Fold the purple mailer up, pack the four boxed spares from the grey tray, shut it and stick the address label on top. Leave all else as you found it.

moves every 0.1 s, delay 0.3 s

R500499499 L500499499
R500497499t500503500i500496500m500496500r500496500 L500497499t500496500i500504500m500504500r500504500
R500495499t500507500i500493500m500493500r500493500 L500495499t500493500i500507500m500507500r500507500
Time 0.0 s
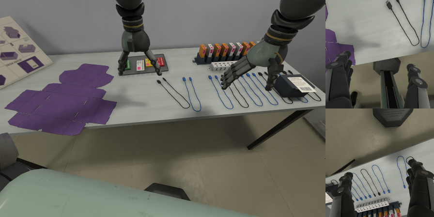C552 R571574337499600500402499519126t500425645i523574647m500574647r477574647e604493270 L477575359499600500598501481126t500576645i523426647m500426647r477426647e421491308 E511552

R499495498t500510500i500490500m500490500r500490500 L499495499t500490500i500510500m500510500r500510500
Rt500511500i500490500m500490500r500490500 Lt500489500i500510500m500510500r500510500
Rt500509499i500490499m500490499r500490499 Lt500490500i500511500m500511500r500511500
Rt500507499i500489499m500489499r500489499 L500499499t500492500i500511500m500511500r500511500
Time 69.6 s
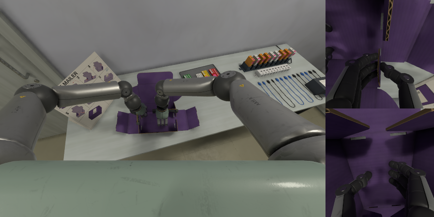C560 R498695343500600498504498400038t500472644i523529646m500528646r477529646e554583320 L463686350500596527400500497000t500507642i523489646m500492646r477493645e399584308 E500560

L501507496t500486493i500512495m500510496r500504499
L501512493t500477486i500517491m500515493r500509496
L501514492t500475485i500519491m500517493r500510496
L500515493t500476485i500520490m500517492
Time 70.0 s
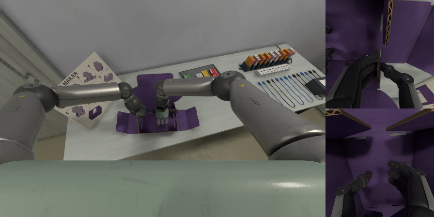C560 R497695343500600498504498400038t500472644i523529646m500528646r477529646e554583320 L463686349500596527400501497000t500507642i523489646m500492646r477493645e399584308 E500560

L500512495
hold
L500507499498500501500
hold
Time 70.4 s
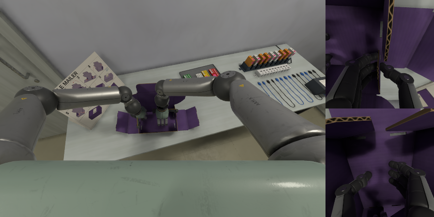C560 R497695344500600498504498400038t500472644i523529646m500528646r477529646e554583320 L463689348500596527400501497000t500506642i523489647m500492646r477494644e398586307 E500560

hold
R503485498500500500500t500499501i500498500m500499500r500499500
R503460497500498500500t500504500i500495500m500496500r500496500
R505444498503494501500t500515496i500490498m500491498r500491498 Lt500476485i500517492m500516493r500512495
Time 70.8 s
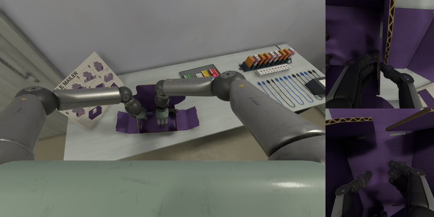C560 R498695343500600498504498400039t500471644i523529646m500528646r477529646e554583320 L463689348500596527400501497000t500506642i523489647m500492645r477494644e398586307 E500560

R511445495507489503500t500518495i500489498m500489498r500489498
R523457492514478507500t500499502i500500501m500500501r500500501e561479498
R532471490520469510500t500496503i500500502m500500502r500500502
R534483489522468511500t500496503i500501501m500502501r500502501
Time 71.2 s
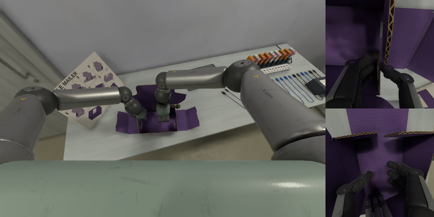C560 R501673342496600506518507402019t500483641i523520645m500520645r477520645e565571323 L463689347500596527400501497000t500506641i523489647m500492646r477494644e399586306 E500560

R529489490521470512500t500497501i500500501
R522493492519472513500t500499501i500499500
R515496495518474515500t500502500i500498500m500498500r500498500
R510498497518475517500t500501500m500499500r500499500
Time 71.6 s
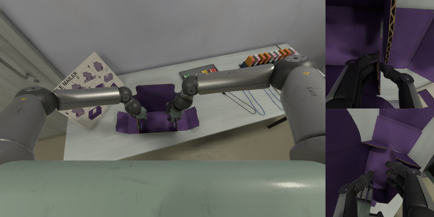C560 R513666338471591530555541427026t500478645i523522647m500522646r477522646e598567314 L462689347500596527400501497000t500506642i523489647m500492646r477495644e398586306 E500560

R504500500519473520500i500499500m500501501r500501501
R498502503521470524500t500505499i500497499m500499500r500499500
R494502505522470526500t500501500i500498500
R493503505521471525500i500499500m500499500r500499500
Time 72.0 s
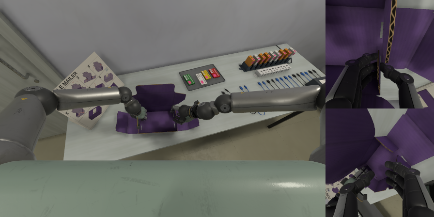C560 R516665337442573534563568461025t500479645i523520647m500521646r477522646e620570296 L462689347500596527400501497000t500506642i523489647m500492646r477494644e398586307 E500560

R495502503513482516500t500506498i500497499m500496499r500496499
R498501500t500500501i500499500m500499500r500499500
Rt500501500
Rt500497501m500499501r500499501
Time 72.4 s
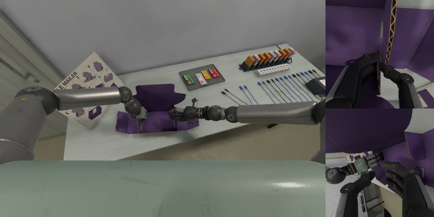C560 R513665339412542522544590504022t500481644i523518646m500520646r477521646e620578292 L462689347500596527400501497000t500506642i523489647m500492646r477495644e398586306 E500560

R499501499
R499505496m500499500
R500509494500499501500t500499500r500499500e496504502
R500511495
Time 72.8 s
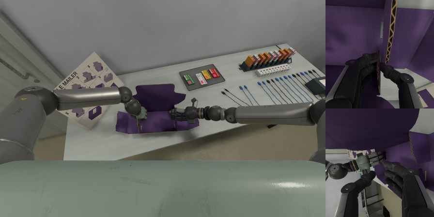C560 R513665339411541522543590505020t500481645i523518646m500519647r477519647e620579292 L462689347500596527400501497000t500506642i523489647m500492646r477495644e398586307 E500560

R499511499
R499511505
R499512512
R499512514
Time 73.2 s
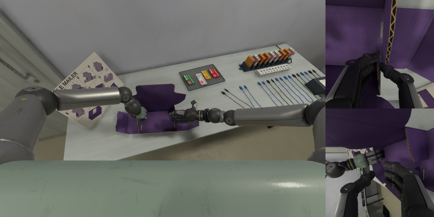C560 R513670338411540521541591506020t500480645i523518646m500518646r477515646e618582293 L462690347500596527400501497000t500506642i523489647m500492646r477495644e398586307 E500560

R499512515r500507501
R499509513r500509502
R499507511r500510502
R500506506r500510502
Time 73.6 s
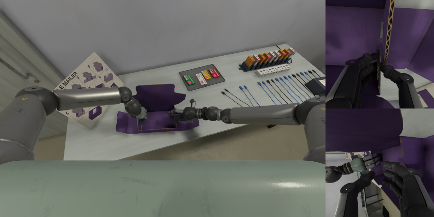C560 R512673344411540521542591506020t500480645i523518646m500518646r477512645e614584296 L463690347500596527400501497000t500506641i523489647m500492646r477495644e398586307 E500560

R500507501
R500507499i500505501r500508501
Ri500506501
Ri500508502r500510502
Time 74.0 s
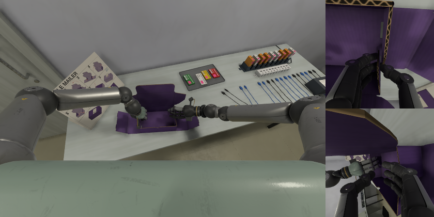C560 R512675347411540521542591506020t500480645i523513645m500518646r477515646e612586297 L462690348500596527400501497000t500506642i523489647m500492646r477494644e398586307 E500560

Rr500511502
Ri500510502 Lt500482490i500514494m500512495r500509496
R500508499i500510502r500512502 L499504499t500493497i500505498m500504499r500503499
R500509499i500511502 L499502499t500501500i500499500m500500501r500499500
Ri500512503r500513502 L500500499m500499500
Ri500514503 L500498499t500499500i500501500m500501500r500501500
Ri500515503r500513502 L500492499t500499500i500501500m500501499r500501500
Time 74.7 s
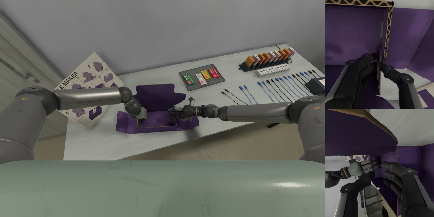C560 R512675347411540521542590506020t500480645i523513645m500518646r477515646e611586297 L462689347500596527400501497000t500507642i523488647m500491646r477494645e398586307 E500560

Ri500516503 L500485500t500500499i500499499m500500499r500500499
R501509497499500501500i500517504r500513503 L500475500t500503499i500495499m500496499r500496499
Ri500518504 L500466500500501500500t500502500i500499500m500498500r500497500
Ri500519504 L498463499500505501500t500505500i500497500m500495500r500494501
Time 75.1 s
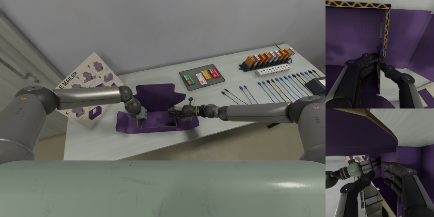C560 R512675347411541521543590506020t500480645i523513645m500518646r477517646e612585297 L462687347499597526400500498001t500509643i523487647m500490646r477492645e398585307 E500560

Ri500519503 L495465497499510503500t500505501
Ri500519503r500509501 L491474495499518506500t500509502i500495500m500493500r500492501e493480504
Ri500520503 L489485494499524508500t500506502i500498500m500497501r500496501e493484502
Ri500520503 L487492493498527509500t500508502i500496500m500495501r500494501e491489499
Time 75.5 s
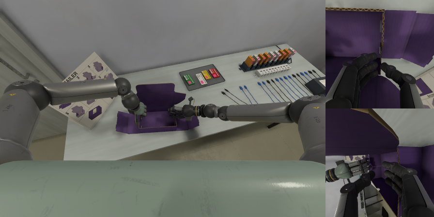C560 R511674347411540521542590506020t500480645i523514646m500518646r477520648e612585297 L462673346500597526400499503008t500512642i523485647m500487646r477488645e394578308 E500560

Ri500521503r500508501 L486494492498529509500i500498500m500498501r500497501e492489498
L486496492499529509500t500507501i500495500m500495500r500494501e491488498
Ri500522503 L486497492499529508500t500503500i500499500m500498500r500498500
Ri500523503r500507501 L487497492500529508500t500505500i500496500m500495500r500495500
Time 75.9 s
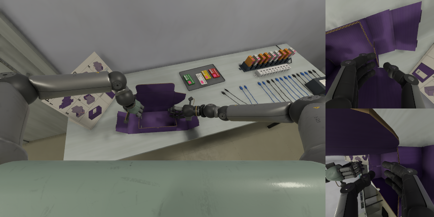C560 R511674347411540521542590506020t500480645i523515646m500518646r477520647e612585297 L457666343498597525409488539020t500519644i523481647m500482647r477482646e390571308 E500560

L487497492501528507500t500502500i500499500m500498500r500498500
Ri500523502r500507500 L487497493501527506500t500505500i500495500m500495500r500495500
Ri500524502r500506500 L488497493502527505500t500502500i500498500m500499500r500498500
L489497493503528504500t500505500i500495500m500496500r500495500
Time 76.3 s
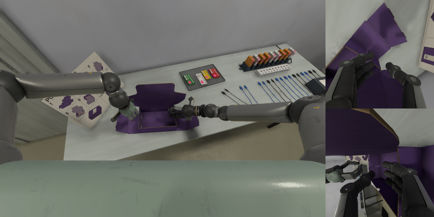C560 R511674347411540521543590506020t500480645i523515646m500518646r477520647e612585297 L450664340497596527441477577030t500525645i523477647m500477647r477477647e385568305 E500560

Ri500525503 L489498494504527502500t500502500i500498500m500499500r500498500
Rr500506501 L489498495504526501500t500505500i500496500m500495500r500496500
Ri500525503 L490498494505526501500t500502500i500499500m500498500r500499500
Ri500526503 L491498495505526500500t500505500i500496500m500495500r500496500
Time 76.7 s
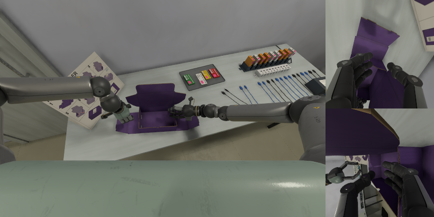C560 R511674347411540522543590506020t500480645i523516646m500518646r477519646e612585297 L445663337503595531478470593037t500528645i523473647m500474647r477473647e376565297 E500560

L491498496505525499500t500502500i500498500m500499500r500498500
Rr500505501 L491498496505525498500t500505500i500495500m500496500r500495500e480491470
L492499496506526497500t500502500i500498500m500499500r500498500
Ri500526502 L492498497506526497500t500505500i500496500m500495500r500496500
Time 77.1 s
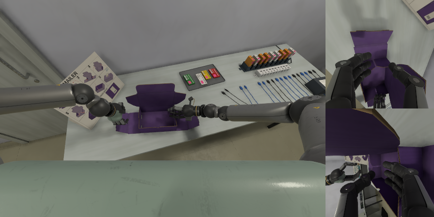C560 R512674348411540522543590507020t500480645i523516646m500518646r477519646e612585297 L441662335515593534514464592044t500532645i523470647m500470647r477470647e366563284 E500560

L492499497506525497500t500502500i500499500m500498500r500499500
Ri500527502 L492499497506524496500t500505500i500495500m500495500r500495500
L493499497506524496500t500502500i500498500m500498500r500498500
L493499498506525496500t500505500i500495500m500495500r500495500
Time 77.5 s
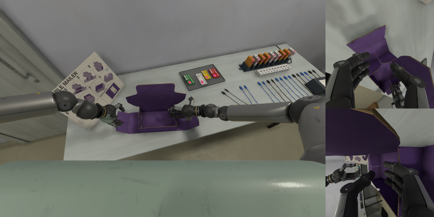C560 R512674348411540522543590507020t500480645i523517647m500518646r477519646e612585298 L438662334530589533542456579050t500535645i523468647m500468647r477468647e360560273 E500560

Rr500504501 L493500498505525496500t500502500i500498500m500498500r500498500
L493500498505524495500t500505500i500495500m500495500r500495500
Ri500526503r500504502 L494501498506524495500t500502500i500498500m500499500r500498500
L493502498506525496500t500505500i500495500m500496500r500495500
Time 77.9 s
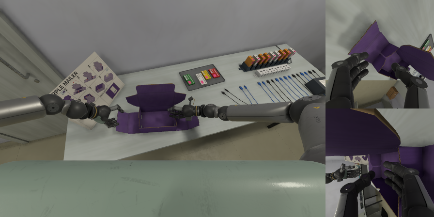C560 R512674348411541522543590507020t500480645i523517647m500518646r477519647e612585298 L435662332548584525567446551058t500539645i523464647m500463647r477464647e357559267 E500560

L494504498505524497500t500502500i500499500m500498500r500499500
Ri500526502 L495513498505521497500t500505500i500496500m500495500r500496500
Rr500502500 L496522499504517497500t500507500i500493500m500493500r500493500e509506521
L498516499502510498500t500510500i500490500m500490500r500490500e507504516
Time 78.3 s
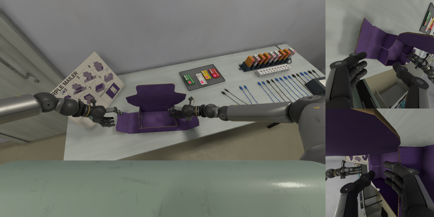C560 R512674348411541522543590507020t500480645i523518647m500518646r477520648e612585298 L432662331561579512576438520064t500542645i523460647m500461647r477460647e358560269 E500560

L499505500t500512500i500488500m500489500r500488500
Rr500502500 Lt500513500i500488500m500488500r500488500
Lt500513500i500488500m500488500r500488500
Lt500510500i500491500m500490500r500491500
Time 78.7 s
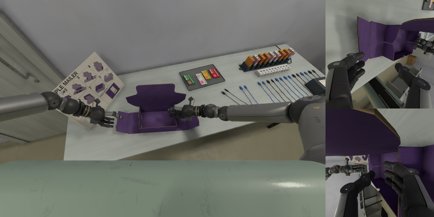C560 R512674347411541522543590507020t500480645i523517647m500518646r477519647e612585297 L431669330565576505576435505082t500550645i523451647m500451647r477451647e361562274 E500560

Ri500527503r500502500
Li500497499m500497499
hold
L502504501
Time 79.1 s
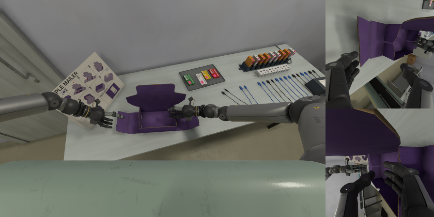C560 R512674348411541522543590507020t500480645i523517647m500518646r477518647e612586297 L431669330565576505576435505106t500562645i523439647m500439647r477439647e360562274 E500560

Rr500502500 L502519501
Ri500527502 L504532502499500501500
L508534502499500500500
L514528502500500499500
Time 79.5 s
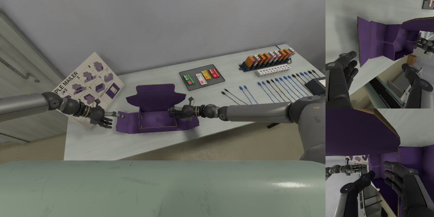C560 R512674348411541522543590507020t500480645i523518647m500518646r477518647e612586298 L431670331565576505576435505108t500563645i523438646m500438646r477439647e362563276 E500560

Rr500503500 L520517501500500498500
L525508502
L526503502
L525499502
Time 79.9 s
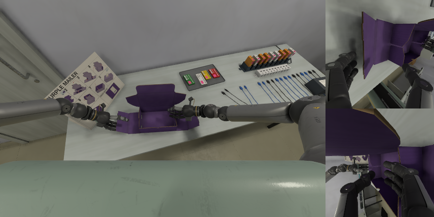C560 R512674347411541522543590507020t500480645i523517647m500518646r477518646e612585297 L437684331566575504575434505108t500564645i523438646m500438646r477439647e367571282 E500560

L517493501
L510486501
L509479501
Rr500503501 L513473502501500499500
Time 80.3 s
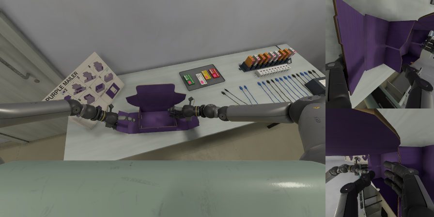C560 R512674347411540522543590507020t500480645i523517647m500518646r477518646e612585297 L446684332566575504575434505109t500564645i523438646m500438646r477438647e369573285 E500560

L517469502501500497500r500501500
L521468502500500495500m500501501
Rr500502501 L526471503500500493500i500502501m500502501r500502500
Ri500527501 L529475503500500493500r500503500
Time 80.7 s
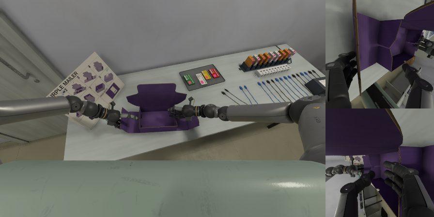C560 R512674348411541522543590507020t500480645i523517647m500518646r477519646e612585297 L451673332567574505574433505110t500564645i523437646m500437646r477436646e367569283 E500560

L527481502500500493500m500503501r500503500e503499506
L516489501501500492500i500502501m500503501r500503500
L491501499501500492500
L468513497501500493500r500500501
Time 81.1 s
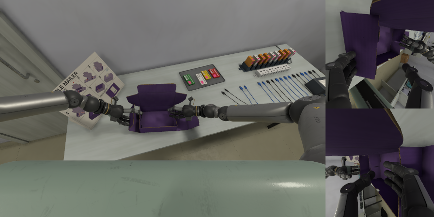C560 R511674348411540522543590507020t500480645i523517646m500518646r477518647e612586297 L462662333573568505568426505109t500564645i523438647m500437647r477438646e367567284 E500560

L460524496500500493500i500501500m500502500r500499500
L463531497500500492500
Ri500528502 L473532498501500493500
L486529498501500494500i500499500
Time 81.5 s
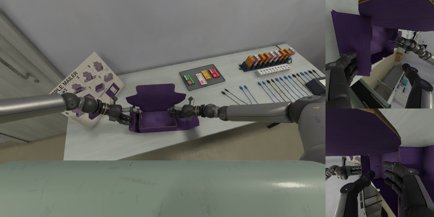C560 R511674348411540522543590507020t500480645i523517646m500518646r477518647e612585298 L452666332580559506559420504108t500564645i523439647m500439647r477439647e365569279 E500560

L503523499500500496500m500498499
Ri500529503 L516516501500500498500
L523509502m500498500
L523503501500499499500i500500499m500499500
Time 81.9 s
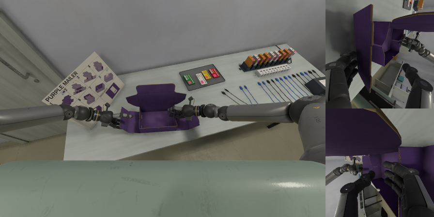C560 R512674348411540522543590507020t500480645i523517646m500518646r477518647e612585297 L445677332585552506552414504107t500564645i523439647m500440647r477438646e368577280 E500560

L516492502501499498500
L511485501501500496500
Rr500503500 L509482501500500493500r500500501
L511484501500500491500
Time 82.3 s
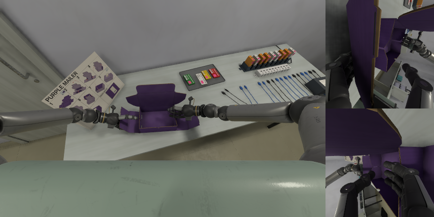C560 R511674348411540522543590507020t500480645i523518647m500518646r477518647e612585297 L453680332587550506549413504109t500564645i523438647m500438647r477438646e370581282 E500560

L513487501501500488500i500500501
Ri500527502 L513490501501500487500i500501501
L510494500501500487500
L509497500501500489500t500498500i500501500r500501500
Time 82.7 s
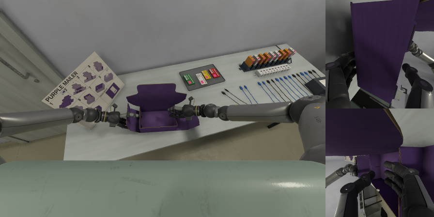C560 R512674348411540522543590507020t500480645i523518647m500518646r477518646e612585297 L458672333593537506537407503110t500564645i523437646m500437646r477436647e370582281 E500560

L507500500t500496501i500503501m500504501r500502501
L506502500t500493501i500504501m500505501r500504501
Ri500526502 L505503501500500500500t500493501m500505501
L505503501500500501500t500494501i500504501m500505501r500504501
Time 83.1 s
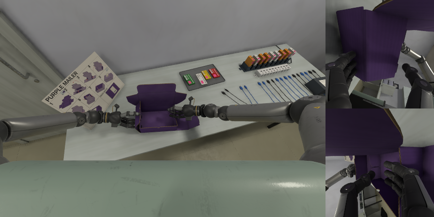C560 R512674348411541522543590507020t500480645i523518647m500518646r477518646e612585297 L461670333597525507524403502109t500563645i523437646m500437646r477436647e373587280 E500560

L505502500t500494501i500504501m500505501r500504501
L504502500t500495501i500504501m500505501r500504501
L504502500500500500500t500494500i500505500m500505500r500505500
Rr500502501 Lt500494500i500505500m500505500r500505500
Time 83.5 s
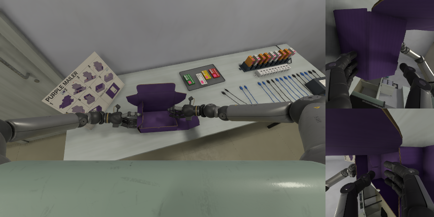C560 R512674348411540522543590507020t500480645i523518647m500518646r477518646e612585297 L462672333596526507526403502098t500556646i523440647m500440647r477439647e373588281 E500560

Ri500525502 Lt500494499i500505500m500506500r500505500
Lt500493499i500506500m500506500r500506500
Lt500492499i500507500m500507500r500507500
Lt500492499i500508500m500508500r500508500
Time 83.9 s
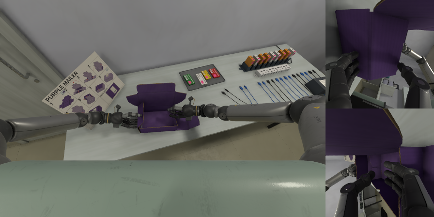C560 R512674348411541522543590507020t500480645i523518647m500518646r477518647e612585297 L462672333596527507527404503089t500551647i523444647m500444647r477443647e373588281 E500560

L505501501501500500500t500491499i500509500m500509500r500508500
L506502501501500501500t500491499i500509500m500509500r500509500
L506502501500501502500t500491499i500509500m500510500r500509500
Ri500524502 L507502501500501503500t500492499i500509500m500510500r500509500
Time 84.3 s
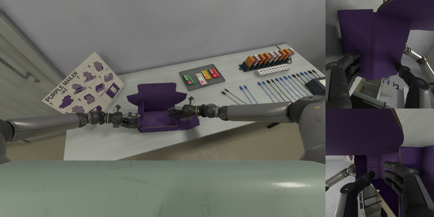C560 R512674348411541522543590507020t500480645i523518647m500518646r477518647e612585297 L462673333596527507527404503076t500543645i523449647m500449646r477448647e373588281 E500560

Rr500502500 L509502501500500504500t500510500i500502500m500501500r500502500
L509502501500500506500t500510500i500502500m500501500r500502500
L509502501500500508500
L510503502500500511500t500502500i500505500m500504501r500506500
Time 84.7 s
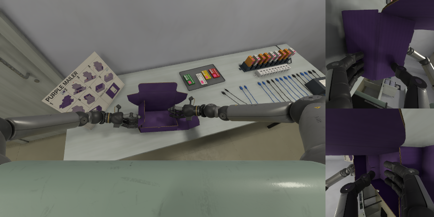C560 R512674348411541522543590507020t500480645i523518647m500518646r477518647e612585297 L463674333594532506532405503059t500534645i523457646m500457646r477457647e373586282 E500560

L511503502499500515500t500497500i500502500m500502500r500502500
Ri500524502 L512503502499501518500t500488499i500506500m500506500r500505500e503483516
L513504502499501521500t500477496i500511499m500511499r500511499
L513505502499500522500t500481497i500510500
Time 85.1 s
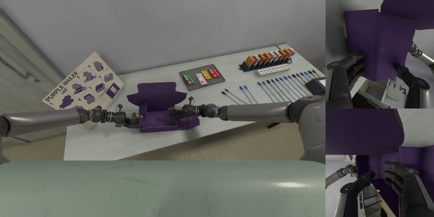C560 R512674348411541522543590507020t500480645i523518647m500518646r477518647e612585298 L465676333587550506549413504068t500543645i523457646m500457646r477457647e372581285 E500560

L512505501499500522500t500490499i500507500m500507500r500506500
L511505501499501522500t500503501i500503500m500504500r500503500
L509505501501500521500t500509502i500500501m500500501r500499501
L508506500503500519500i500499500r500499500
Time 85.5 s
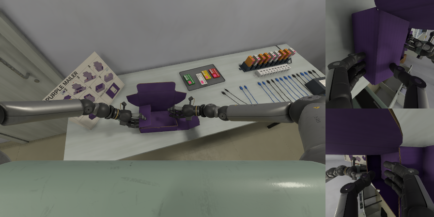C560 R512674348411540522543590507020t500480645i523517647m500518646r477518647e612585297 L467678333569572505572431506049t500528643i523461646m500461646r477461646e375575293 E500560

Rr500501500 L506507499505500518500t500507501
L504507498506499517500t500503500m500501500r500499500
L503507498507499516500t500496500i500505500m500505500r500504500
L501507497508499514500
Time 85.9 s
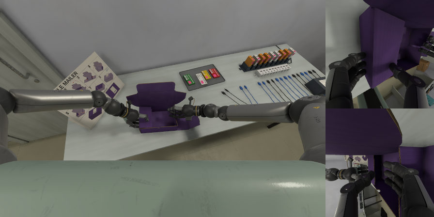C560 R512674348411540522543590508020t500480645i523517647m500518646r477519647e612585297 L469681333545589507589454505056t500534644i523460647m500460647r477460646e382573301 E500560

L499507497508499513500t500495500i500504500r500505500
L499507497508499511500t500496500i500504500m500504500
Ri500526502 L498506496508498509500t500496500m500504500r500504500
L497505496508498508500t500496500i500504500e514505507
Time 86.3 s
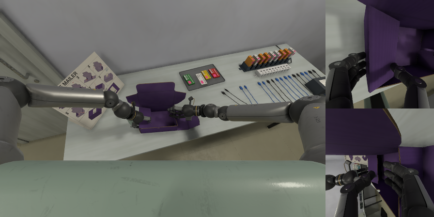C560 R512674348411540522543590508020t500480645i523517647m500518646r477518647e612585297 L469683332525595518597474503053t500533644i523462646m500462647r477462646e389574307 E500560

L496506496508499508500i500504500m500504500r500504500
L495505497509499508500t500496500i500504500m500504500
L495504497509498507500t500495500i500503500m500504500r500503500
Ri500527502r500500501 L495504497508498505500t500495499i500503499m500504499r500503499
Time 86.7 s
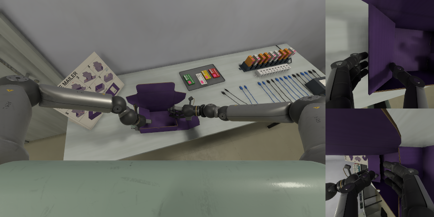C560 R511674348411540522543590508020t500480645i523517647m500518646r477518647e612585297 L468686331511594531599487503046t500530645i523466646m500466647r477466646e395577309 E500560

L494503497508498504500t500494499i500503500r500503500
L494502497509499504500i500503500m500503500r500503500
Ri500528502 L494503497509499505500m500502500
L495503498508499504500t500494499i500502500m500502500r500502500
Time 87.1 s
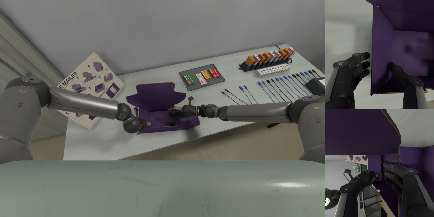C560 R511674348411540522543590508020t500480645i523516646m500518646r477518647e611585297 L466687331504591542600494505041t500529645i523469646m500470646r477469646e398580310 E500560

Rr500500499 L496502499i500502500m500502500r500502500
L497503500
Ri500529502 L497504500
Ri500529503 L498505500t500494499i500501500m500501500r500501500
